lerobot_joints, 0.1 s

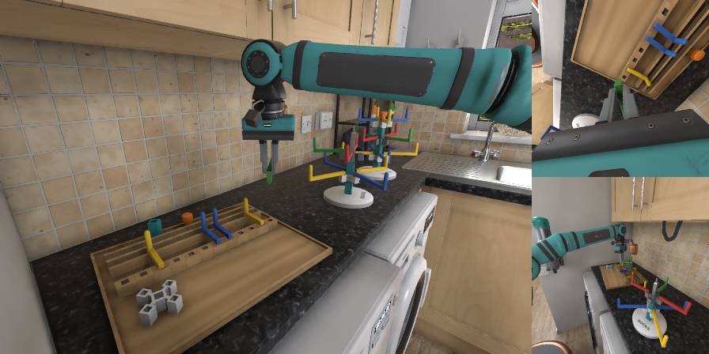R joints -39 12 70 -6 95 73, 634 433 198, 9 -6 -99, 58 82 1, 11. Base. Camera 132 698 363, 85 -43 -31, -46 -89 -2
{"j1.pos": -38.9, "j2.pos": 12.1, "j3.pos": 70.4, "j4.pos": -6.1, "j5.pos": 95.2, "j6.pos": 73.4, "grip.pos": 10, "forward.pos": 0.0, "left.pos": 0.0, "turn_left.pos": 0.0}

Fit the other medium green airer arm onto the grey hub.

{"j1.pos": -34.0, "j2.pos": 8.1, "j3.pos": 73.0, "j4.pos": -7.6, "j5.pos": 98.6, "j6.pos": 89.0, "grip.pos": 0, "forward.pos": 0.0, "left.pos": 0.1, "turn_left.pos": 0.0}
